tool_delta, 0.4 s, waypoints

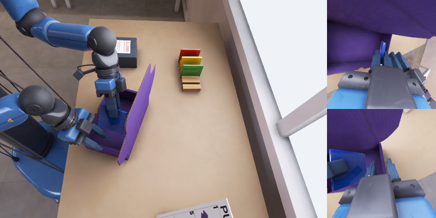R -146 642 222, 55 82 -16, -27 0 -96, 32. L -106 611 311, 11 82 -56, -22 -53 -82, 12. Base. Camera 769, 7 88 47, 100 -8 0

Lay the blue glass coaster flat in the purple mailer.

R500500500 L494477561500500501498 B500500500
